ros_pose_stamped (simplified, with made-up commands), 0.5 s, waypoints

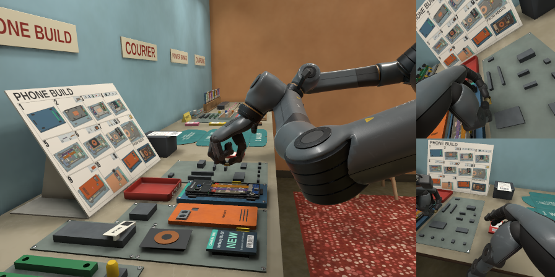R 456 -327 910, 4 52 -85, 100 -8 0, 96, tips 17 -13 122, 29 106 123, 6 107 125, -18 107 121. L 558 -104 847, -2 -1 -100, -95 -31 2, 0, tips 16 -35 108, 25 -56 110, 6 -45 63, -14 -43 56. Base. Camera 404 633 1083, 26 -94 -21, -97 -26 -3
right_pose: {position: {x: 0.4555, y: -0.3270, z: 0.9095}, orientation: {x: -0.707, y: -0.653, z: -0.201, w: 0.185}}
right_gripper: {position: 0.0960}
right_thumb: {thumb_x: 0.0169, thumb_y: -0.0127, thumb_z: 0.1219}
right_index: {index_x: 0.0291, index_y: 0.1060, index_z: 0.1235}
right_middle: {middle_x: 0.0056, middle_y: 0.1070, middle_z: 0.1246}
right_ring: {ring_x: -0.0180, ring_y: 0.1068, ring_z: 0.1211}
left_pose: {position: {x: 0.5576, y: -0.1038, z: 0.8469}, orientation: {x: 0.809, y: -0.587, z: -0.004, w: 0.009}}
left_gripper: {position: 0.0000}
left_thumb: {thumb_x: 0.0164, thumb_y: -0.0347, thumb_z: 0.1084}
left_index: {index_x: 0.0247, index_y: -0.0560, index_z: 0.1095}
left_middle: {middle_x: 0.0056, middle_y: -0.0451, middle_z: 0.0629}
left_ring: {ring_x: -0.0136, ring_y: -0.0428, ring_z: 0.0560}
base: {forward: 0.0000, left: 0.0000, turn_left: 0.000}

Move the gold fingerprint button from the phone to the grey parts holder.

right_pose: {position: {x: 0.4554, y: -0.3268, z: 0.9095}, orientation: {x: -0.708, y: -0.654, z: -0.198, w: 0.178}}
right_thumb: {thumb_x: 0.0168, thumb_y: -0.0127, thumb_z: 0.1219}
right_index: {index_x: 0.0291, index_y: 0.1059, index_z: 0.1235}
left_pose: {position: {x: 0.5301, y: -0.1744, z: 0.8121}, orientation: {x: 0.828, y: -0.560, z: -0.008, w: 0.015}}
left_gripper: {position: 0.0001}
left_thumb: {thumb_x: 0.0194, thumb_y: -0.0447, thumb_z: 0.1034}
left_index: {index_x: 0.0237, index_y: -0.0475, index_z: 0.1044}
left_middle: {middle_x: 0.0056, middle_y: -0.0451, middle_z: 0.0628}
left_ring: {ring_x: -0.0134, ring_y: -0.0424, ring_z: 0.0564}
base: {forward: -0.0001, left: 0.0000, turn_left: -0.001}
